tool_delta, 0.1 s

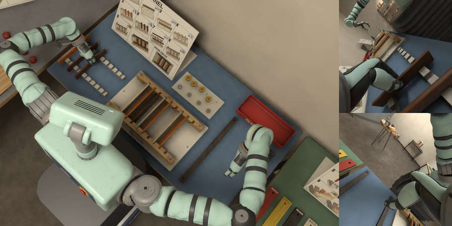R 309 1257 202, 0 100 0, -67 0 -75, 35, tips 13 15 104, 18 63 105, 3 63 106. L -305 1441 733, 6 100 -6, -75 8 66, 0, tips 13 -31 104, 13 -47 106, 6 -37 57. Base. Camera 2305, 5 95 32, 100 -5 0

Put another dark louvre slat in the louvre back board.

R500500500500500500501t500500500m500500500 L500498475t501494498i501506498m500500499 B500500500
